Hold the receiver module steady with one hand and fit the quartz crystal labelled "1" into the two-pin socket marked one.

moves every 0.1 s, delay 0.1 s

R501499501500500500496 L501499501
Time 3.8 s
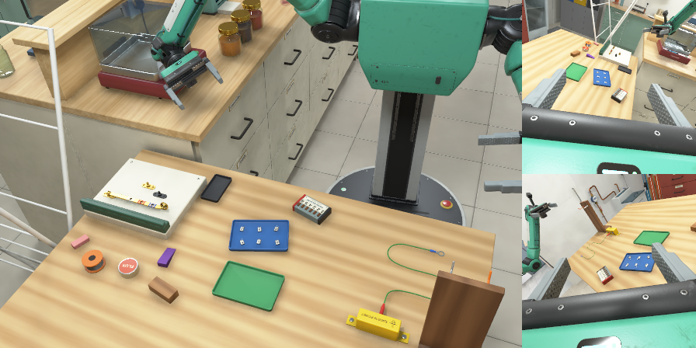C543 R447680527550513415416531455110e475599576 L591669436403515520519490598110e673725486

R504502495502500501500 L497502503
R508507486505501501492 L491506507499501499497
R513512474508502502500 L483512511498502498500
R517518464512503504491 L476517515498503496497
R519521459514503505500 L471519518498504496500
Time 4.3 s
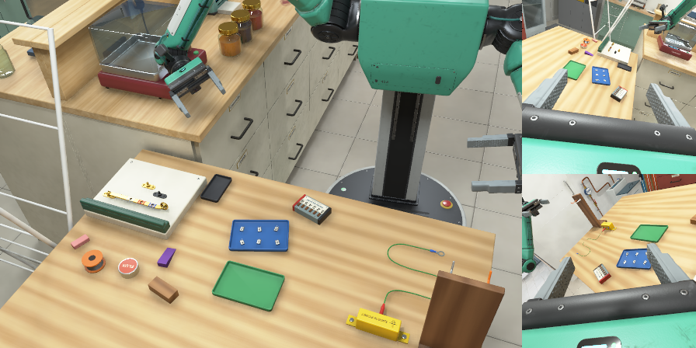C543 R450685518548522415415533460089e478599570 L585673439404518522520491598104e672726486

R520522459515504504491 L471520518497504496497
R519523460516504504500 L471521519497504496500
R519523460516504505490 L471520519497504496500e484507503
R518523461516504505500e551518443 L471520518497504495500e483506503
R517523463517504505490e564532432 L471521518497504495494e484505502
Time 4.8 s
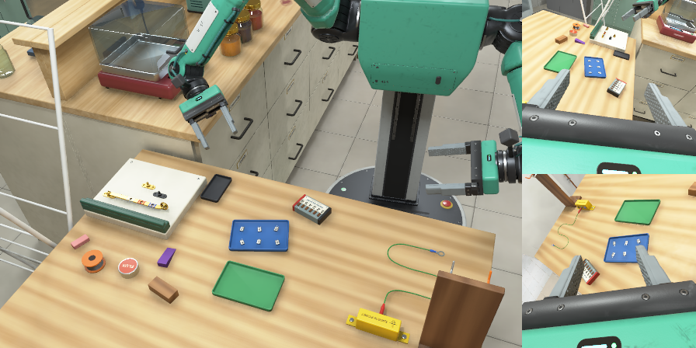C543 R460698495540549423410535476070e496599549 L569685449408527528527494596101e665730488

R517524464517504505500e568542435 L472522517497504495500e485504502
R517523466517504505490e560540451 L472522518496505495497
R515521470516504505500e546530470 L473521518496505495500
R513521472516504505491 L472522519496505495496
R512521475516504505500 L472523518496505494500
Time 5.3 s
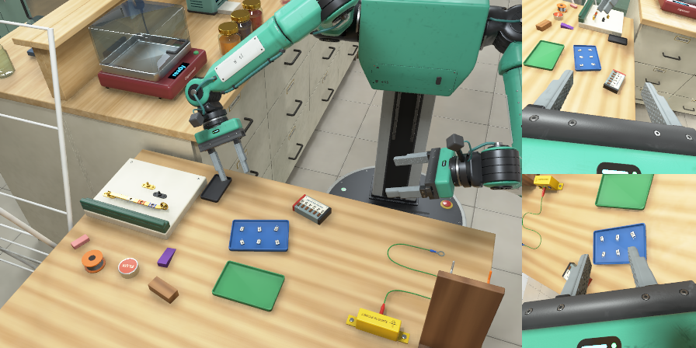C543 R469711477530575441406532493041e527617521 L553697458413537534535498594088e657732489

R512520477517504505490 L472524517496505494496
R510519479517504505500 L473524517496505494500
R509519481517504505493 L474525517496506493496
R508518484516504505500 L475525517495506493500
R508518486516504506500e511524490 L475527516495506492496e479497501
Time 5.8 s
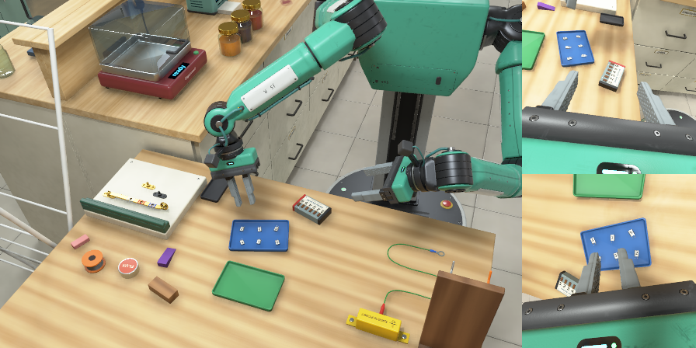C543 R474723465519592467403524509024e542630513 L538711467423550539545500589080e648732490

R506517489517504505500e503519493 L477528515495507492500e478496501
R505517491517504505500e497518493 L479529515494508491500e479494500
R504516493516504505500e497522492 L482529513493508491500
R504515495516504505500e498527491 L485528511493508491500
R503514497515504505500e498528492 L490524508494508491500
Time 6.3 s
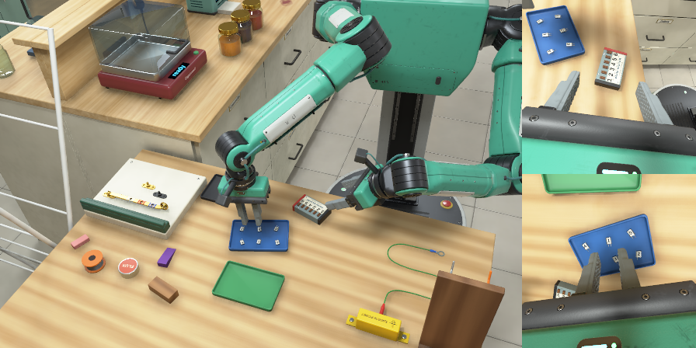C543 R477732459509600496403510522024e545641509 L526727474438566543557501582076e638730490

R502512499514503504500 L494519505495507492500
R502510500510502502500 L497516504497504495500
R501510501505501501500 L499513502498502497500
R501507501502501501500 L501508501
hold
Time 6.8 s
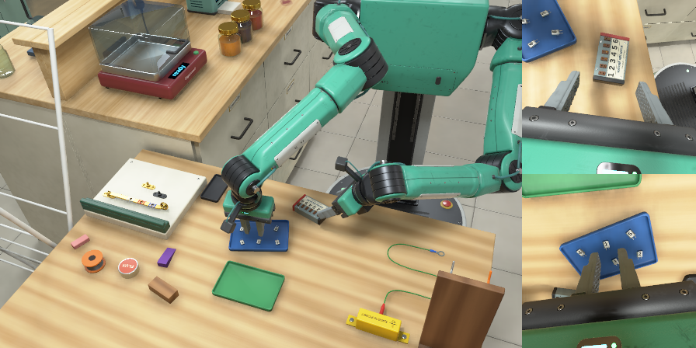C543 R478739458504599515404500527024e543652506 L524737476449574543564500576076e632727489

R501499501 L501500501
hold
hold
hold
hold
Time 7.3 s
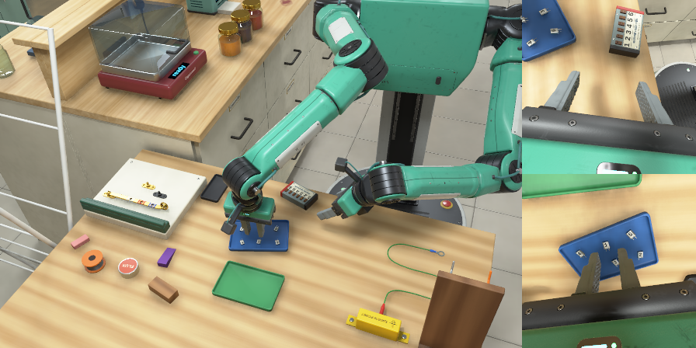C543 R478740458504599515404500527024e543653506 L524737476449574543564500577076e632727489

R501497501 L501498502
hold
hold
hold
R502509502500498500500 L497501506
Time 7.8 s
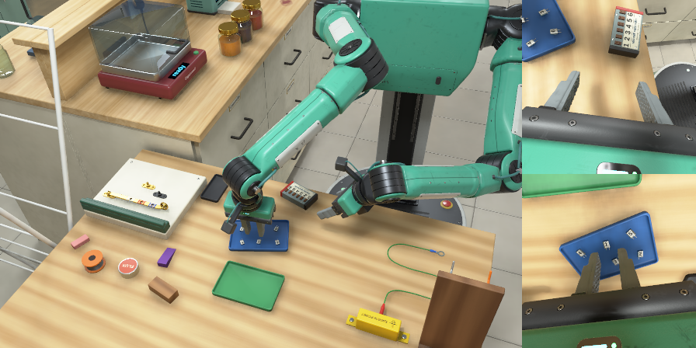C543 R478739458504599515404500527024e544653506 L524737477449574543564500577076e632727489

R504518502500496500500 L493504513
R504520501501496500500 L488508522
R502517501500497500500 L484512529500501500500
R501513501 L482517531
R501508501 L483519527
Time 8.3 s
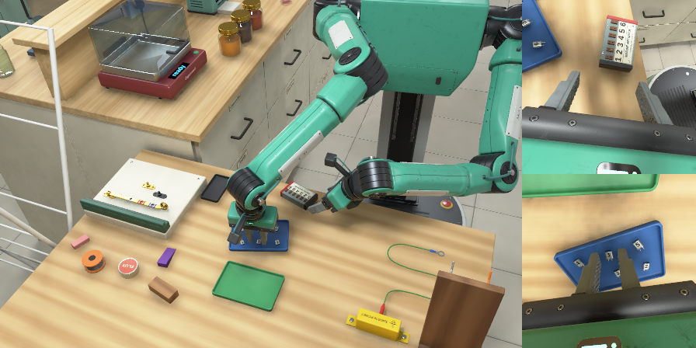C543 R479748458503599515402500522024e544657505 L518742487449574543565500576076e630730492

R501503501 L488517519500501500500
R501500501 L494512509
L498509505
L499505503
L499502501
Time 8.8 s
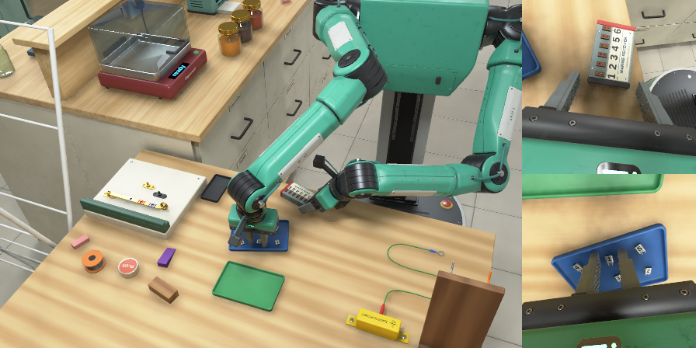C543 R479750458503599515402500522024e543658505 L513749494450575544566500575076e627733497

L500500501
hold
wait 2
R501499500
R501500500500499500500
R501501500
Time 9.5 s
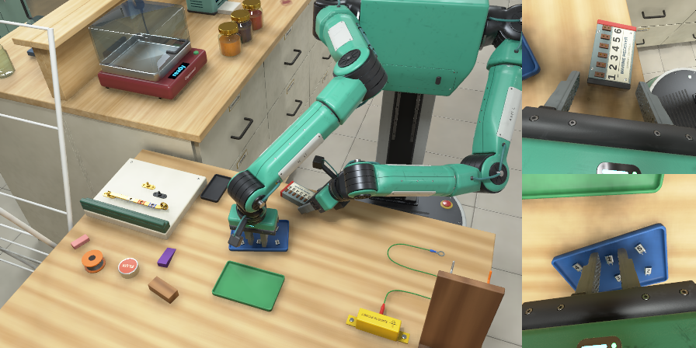C543 R479750458503599515402500522024e543658505 L513750494450574544566500575076e626734497

R501501501
R500501501
R501501501
R501501501
hold
R501499501
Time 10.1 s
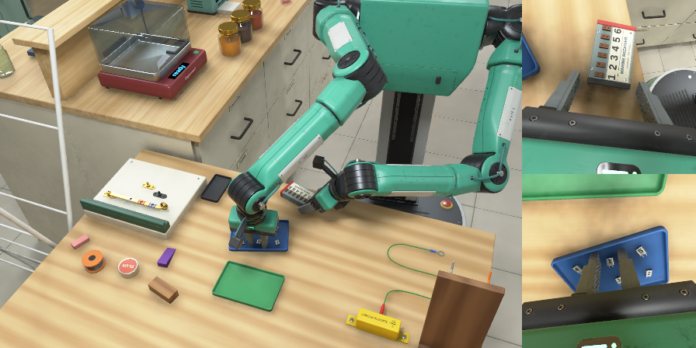C543 R479751458503599515402500521024e543659505 L513750494450574544566500575076e626734497

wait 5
R501499501500500500496 L501499501500500500460
L501499501500500500460
R501498501 L501499501500500500460
L501499501500500500490
R501499501500500500480 L501499501500500500490
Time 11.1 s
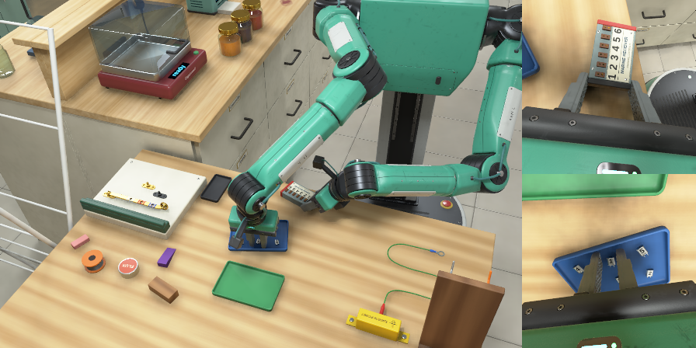C543 R479751458503599515402500521020e543659505 L513750494450574544566500575055e626734497

L500499501500500500490
hold
hold
L501499500
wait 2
R501497501499498500500 L501500501
R502495501498494501500
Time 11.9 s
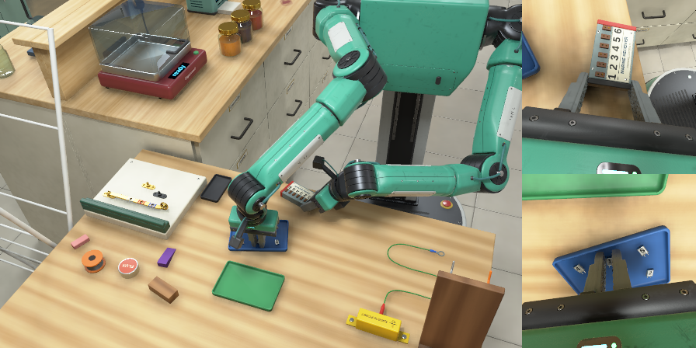C543 R479751458504599515402500521010e543659505 L513750494450574544566500575055e626734497

R503495501496490501500
R504496502494488501500
R504496503493486500500e503484503
R504495503493484500500e497475505
R504494503492483500500e494472506
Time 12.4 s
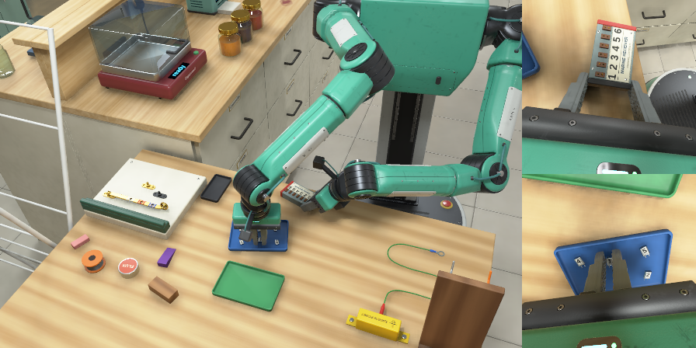C543 R481749459500600507400500503010e547653506 L513750494450574544566500575055e626734497

R506495504492483499500e494475506
R507495505492483498500
R507495506491484497500
R507495507491484497500
R507495508491484496500
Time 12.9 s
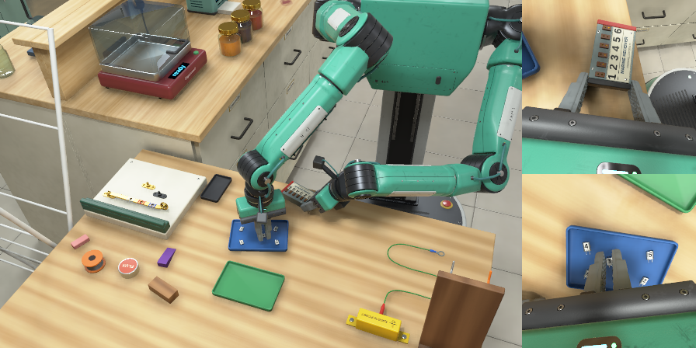C543 R484747461503600492404500472010e545639510 L513750494450574544566500575055e626734497

R507495509491485495500e485484506
R508495509490485495500e489490504
R509495510490485494500e492494502
R510495512490485493500e491497501
R510495513490486492500e489497501
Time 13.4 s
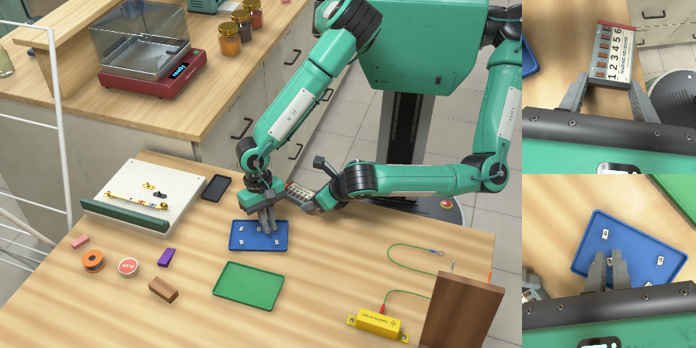C543 R488745465516596476416500445010e539630513 L513750494450574544566500575055e627734497

R511495514490487491500e486498501
R512495515490488490500e484499501
R513495517489489489500e482501501
R514495518489490488500e481502500
R514495519489491487500e480504499
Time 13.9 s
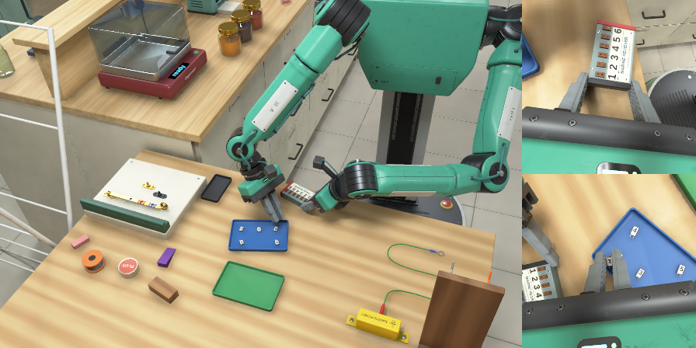C543 R493742472538585464431500427010e533628514 L513750494450574544566500575055e626734497

R515495520489493486500e480507498
R515495520489495485500e480509498
R515495519489497485500e480511498
R515495519489498485500e482514497
R515496519489500485500e484518495
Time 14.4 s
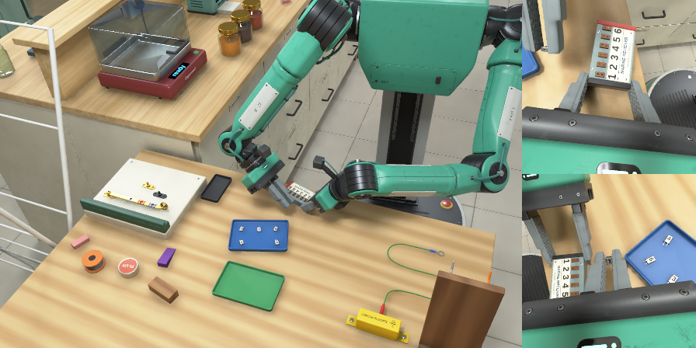C543 R501740482562564454440500420010e523630514 L513750494450574544566500575055e627734497

R514496517489502485500e486521494
R513496515489503485500e487524493
R511496512489503486500e490526493
R509496510490503487500e493527493
R507496507491503489500e495525494
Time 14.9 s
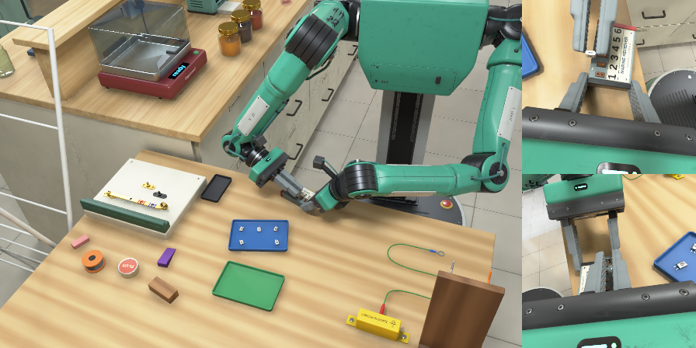C543 R507738491573534441437500422010e516641511 L513750494450574544566500575055e627734497

R505496503493502492500e498519495
R504497501496501494500e501514496
R503498501498500497500
hold
hold
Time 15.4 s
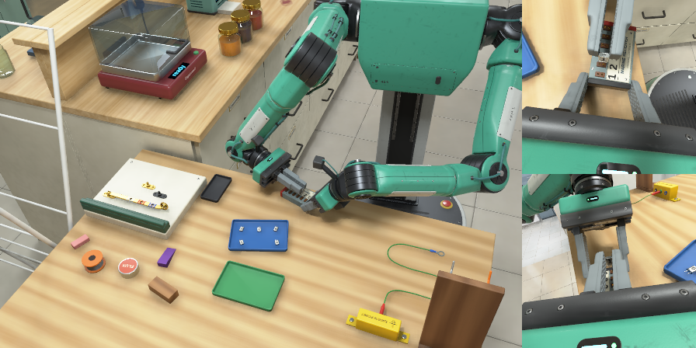C543 R509737492575518436435501424010e515649509 L513750494450574544566500575055e626734497

R504503497e504506498
R506507494e508510496
R505507496e505510497
R502504499e502507498
R501502501
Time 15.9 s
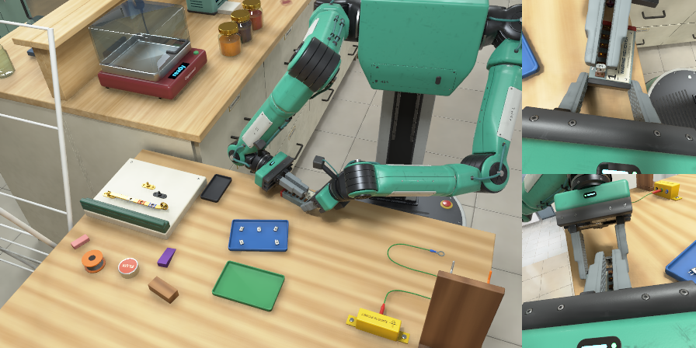C543 R511739491575517436435501424010e517652508 L513750494450574544566500575055e626734497

hold
hold
hold
R501500501
R501501501
R501501500
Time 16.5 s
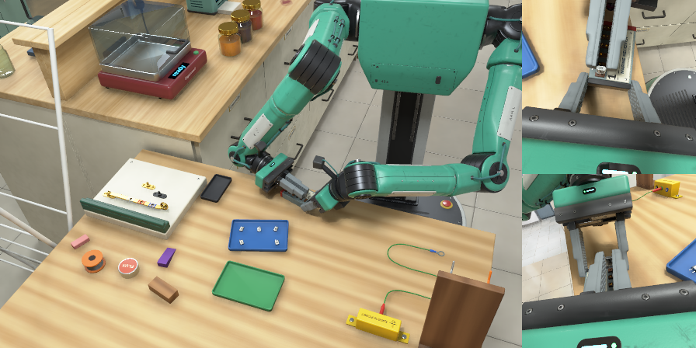C543 R511740491575518436435501424010e518653507 L513750494450574544566500575055e627734497

R501501500
hold
R501501500
R501502500
R501502501
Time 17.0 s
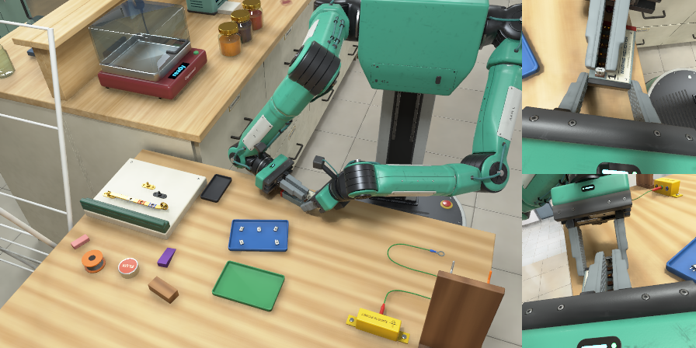C543 R511741491575517436435501424010e517654507 L513750494450574544566500575055e627734497

R501503501
R501505501
R500506501
R500505501
Re503505499
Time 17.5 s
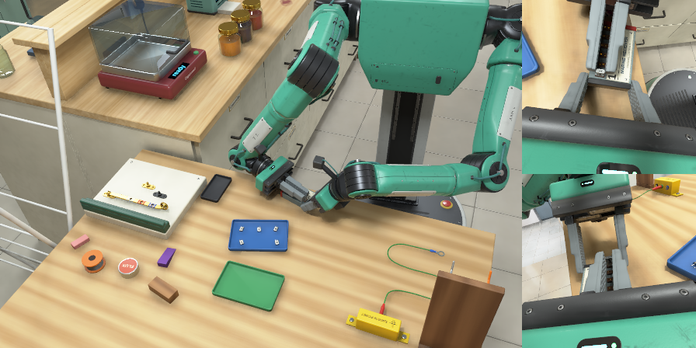C543 R511743491575516436435501424010e517656507 L513750494450574544566500575055e626734497

R501502501
hold
hold
R501501500
R501500500
R501499501
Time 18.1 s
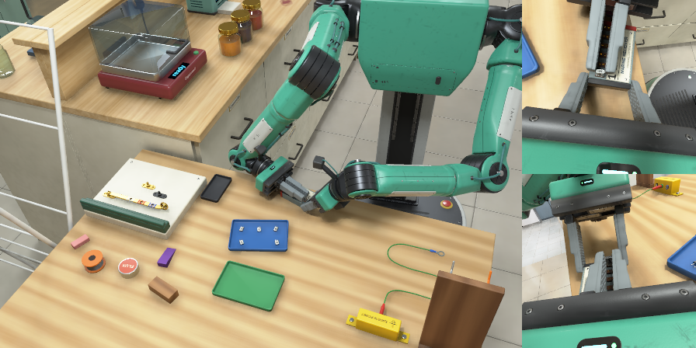C543 R511743491575517436435501424010e517657507 L513750494450574544566500575055e626734497

hold
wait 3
R501498501
hold
hold
hold
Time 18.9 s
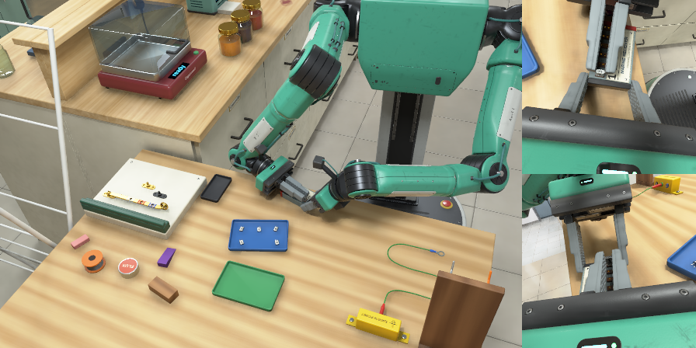C543 R511743491575518436435501424010e518656507 L513750494450574544566500575055e626734497

hold
R501499500499500500510 L501501501500500500522
L501500500
R500499501500500501500 L501498500
R500498502501500501500 L503495499
R500494503503500503500 L506491498
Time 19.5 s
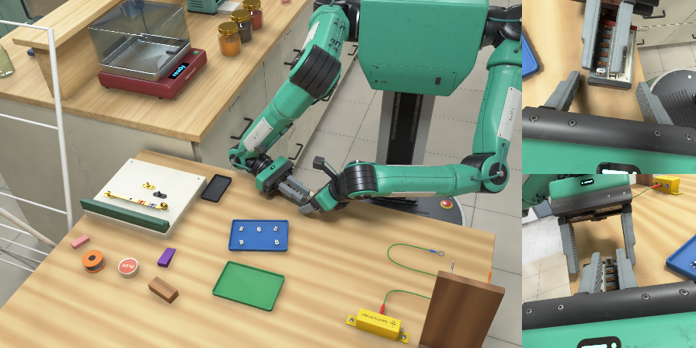C543 R511743491575518436435500424020e518656507 L513750494450574544566500575077e626734497

R498490504504500505500 L510485496
R497483508507500508503 L515477494
R496477513509500511518 L520471494
R495470518510500512500e521461508 L522466496
R494468521509500511507e513455513 L522468497
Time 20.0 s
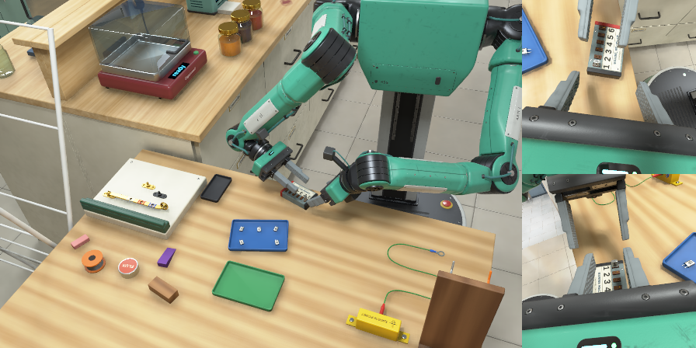C543 R509735495571536439435500424038e526647508 L520739491450574544566500575077e631731493

R494472519507500509500e512464512 L518474498
R496480515505500506500e508474510 L513481499
R499489507503499503500e503485507 L507489500
hold
hold
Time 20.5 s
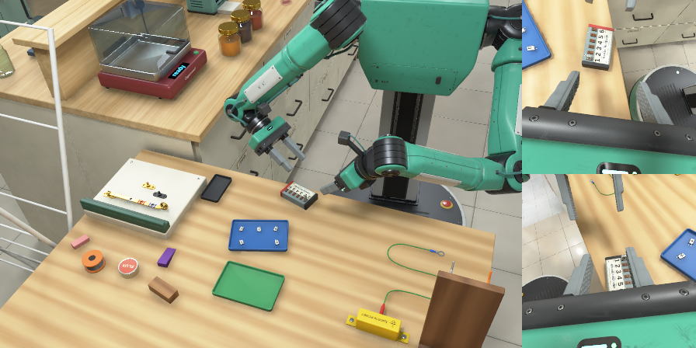C543 R506724502566550444435500424045e531629514 L527729490450574544566500575077e635728489

R501499501
hold
hold
hold
R501500501
hold
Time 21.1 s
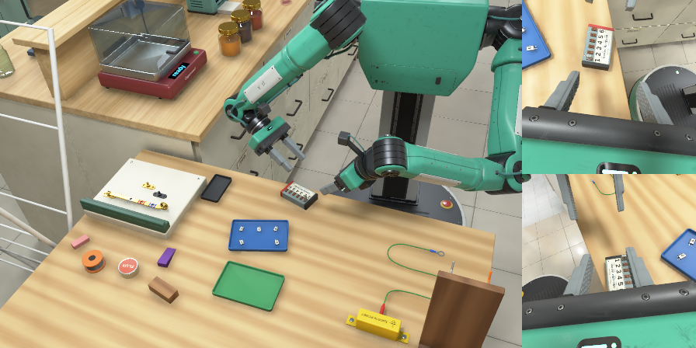C543 R506724502566550444435500424045e531629514 L527729490450574544566500575077e635728489

hold
hold
hold
R501499501
hold
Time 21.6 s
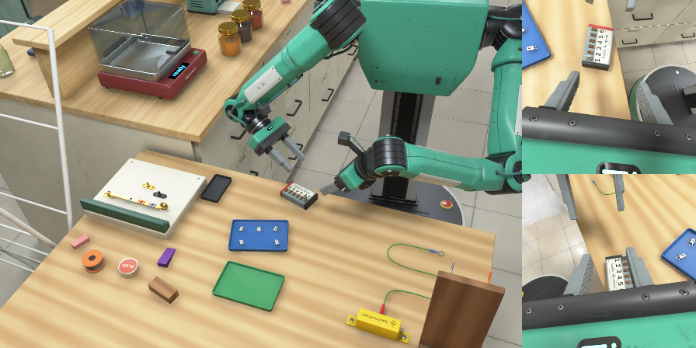C543 R506724502566550444435500424045e531629514 L527729490450574544566500575077e635728489

hold
hold
hold
hold
hold
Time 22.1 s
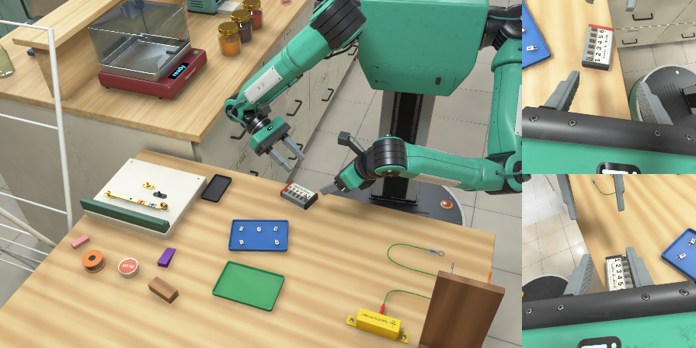C543 R506724502566550444435500424045e531629514 L527729490450574544566500575077e635728489

done
